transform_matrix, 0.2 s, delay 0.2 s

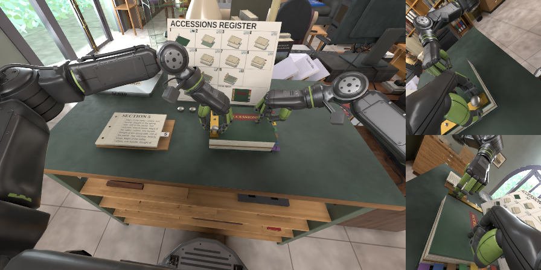R 497 -129 68, 7 35 -94, 19 92 35, 0, tips 21 44 80, 17 51 125, 6 44 75, -10 40 66, -20 34 61. L 437 17 81, 0 0 -100, 0 100 0, 28, tips 15 -25 125, 24 -68 125, 6 -68 126, -10 -40 66, -21 -39 59. Base. Head 7 49. Camera 98 9 432, 65 8 -75, 12 -99 0
right matrix: -0.980 0.187 0.074 0.497 0.201 0.916 0.347 -0.129 -0.003 0.354 -0.935 0.068; gripper: 0.000; thumb: 0.021 0.044 0.080; index: 0.017 0.051 0.125; middle: 0.006 0.044 0.075; ring: -0.010 0.040 0.066; little: -0.020 0.034 0.061
left matrix: -1.000 0.003 0.000 0.437 0.003 1.000 0.003 0.017 0.000 0.003 -1.000 0.081; gripper: 0.028; thumb: 0.015 -0.025 0.125; index: 0.024 -0.068 0.125; middle: 0.006 -0.068 0.126; ring: -0.010 -0.040 0.066; little: -0.021 -0.039 0.059
base: 0.000 0.000 0.000
head: 0.120 0.852

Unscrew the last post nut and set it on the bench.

right matrix: -0.980 0.188 0.063 0.497 0.198 0.922 0.332 -0.131 0.004 0.338 -0.941 0.056; index: 0.017 0.048 0.125; middle: 0.006 0.043 0.074
left matrix: -0.763 0.646 -0.002 0.440 0.646 0.763 0.001 0.018 0.003 -0.001 -1.000 0.081; gripper: 0.027; thumb: 0.014 -0.025 0.124; index: 0.023 -0.068 0.125; middle: 0.006 -0.069 0.125; ring: -0.010 -0.041 0.067; little: -0.022 -0.039 0.059
